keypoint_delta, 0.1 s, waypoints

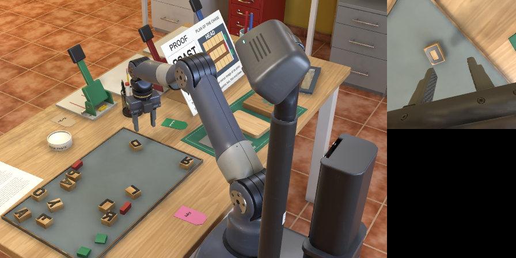R -169 1086 1586, 0 100 0, 89 0 46, 52. Base. Camera 1189, 0 57 82, 100 0 0

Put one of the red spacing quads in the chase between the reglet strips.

R378510438511500477489501522 B500500500
